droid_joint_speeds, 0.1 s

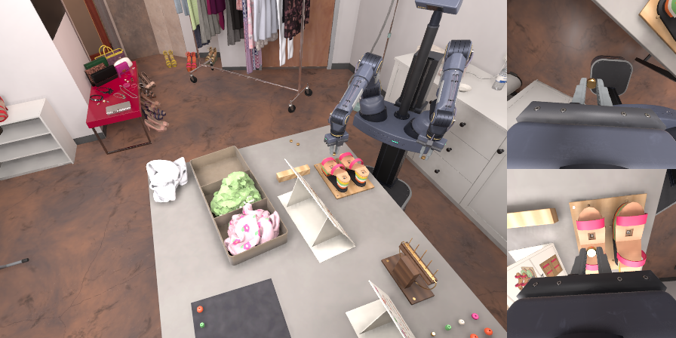R joints -33 50 -35 77 8 62 124, 555 -125 169, 0 1 -100, -86 51 0, 19. L joints -69 28 -84 120 10 52 -21, 352 248 205, 0 0 -100, -2 -100 0, 18. Torso joints 557. Base. Camera 1646 380 1241, -49 -50 -71, -67 74 -7

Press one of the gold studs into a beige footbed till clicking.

[0.13, 0.24, 0.08, 0.12, 0.08, -0.38, -0.05, 1.00, 0.00, 0.00, 0.00, 0.00, 0.00, 0.00, 0.00, 1.00, 0.000, 0.000, 0.000, 0.00]
